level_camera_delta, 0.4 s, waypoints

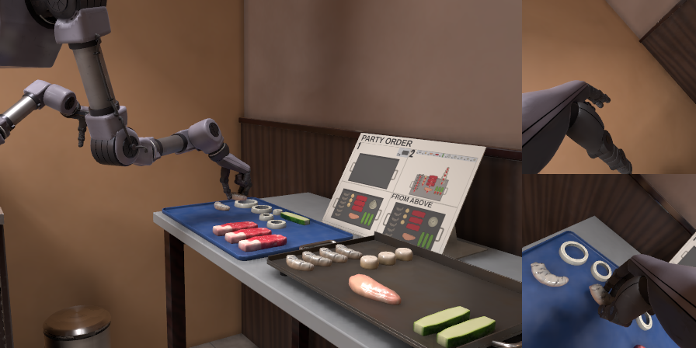R -79 335 1543, 0 100 0, 86 0 51, 19, tips 15 29 124, 22 64 125, 5 62 125, -12 42 57, -28 40 52. L -596 173 1765, -8 88 47, -18 45 -87, 96, tips 15 12 123, 26 -105 124, 5 -106 125, -16 -106 122, -40 -102 103. Base. Camera 1261, 0 17 98, 100 0 0

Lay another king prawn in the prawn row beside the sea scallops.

R600481372500500500485t501506499i500498499m500497499r500500500l500500500 L500500500
